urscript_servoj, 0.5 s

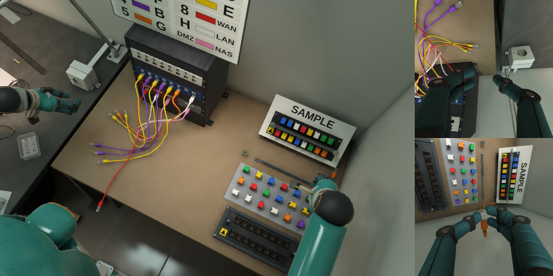R joints 65 92 -44 75 95 -74 -1, 539 -557 306, 46 1 -89, 89 5 46, 7, tips 0 -12 145, 12 11 146, -12 12 146. L joints 52 75 -41 126 54 -69 -37, 502 253 196, 62 -12 -78, 19 98 1, 31, tips 0 25 146, 12 -23 147, -12 -23 146. Torso joints 481. Base. Camera 162 -394 1171, 40 17 -90, 46 -89 3
servoj([1.1260, 1.6066, -0.7598, 1.3175, 1.6632, -1.2832, -0.0212]) # right
rq_move(242) # right
set_thumb([0.000, -0.012, 0.145]) # right
set_index([0.012, 0.011, 0.146]) # right
set_middle([-0.012, 0.012, 0.146]) # right
servoj([0.9083, 1.3143, -0.7242, 2.1943, 0.9350, -1.2006, -0.6458]) # left
rq_move(192) # left
set_thumb([0.000, 0.025, 0.146]) # left
set_index([0.012, -0.023, 0.147]) # left
set_middle([-0.012, -0.023, 0.146]) # left
set_torso([0.481])
set_base([0.000, 0.000, 0.0000])

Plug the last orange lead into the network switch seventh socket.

servoj([1.1814, 1.5490, -0.7296, 1.2415, 1.6133, -1.2306, -0.0126]) # right
rq_move(255) # right
set_thumb([0.000, 0.001, 0.139]) # right
set_index([0.012, 0.001, 0.142]) # right
set_middle([-0.012, 0.001, 0.141]) # right
servoj([0.9079, 1.3151, -0.7239, 2.1946, 0.9352, -1.1997, -0.6459]) # left
set_index([0.012, -0.024, 0.146]) # left
